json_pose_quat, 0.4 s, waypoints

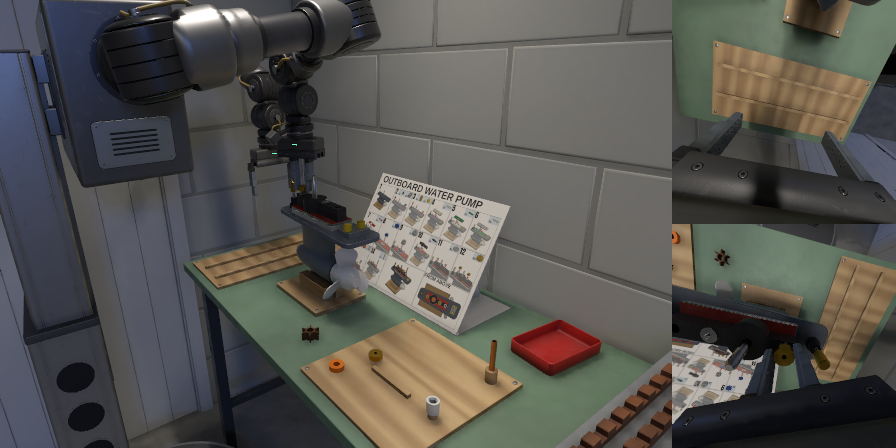R 446 21 271, 1 0 -100, -46 89 0, 26. L 469 250 213, 0 0 -100, -100 -4 0, 110. Base. Camera -77 -959 560, 50 80 -34, 84 -54 -3
{"right": {"position": [0.446, 0.021, 0.271], "rotation": [0.003, -0.235, 0.972, -0.001], "gripper": 0.026}, "left": {"position": [0.469, 0.250, 0.213], "rotation": [0.001, 0.719, -0.694, 0.002], "gripper": 0.110}, "base": [0.000, 0.000, 0.000]}

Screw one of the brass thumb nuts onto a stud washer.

{"right": {"position": [0.446, 0.021, 0.268], "rotation": [0.003, -0.482, 0.876, 0.000], "gripper": 0.042}}
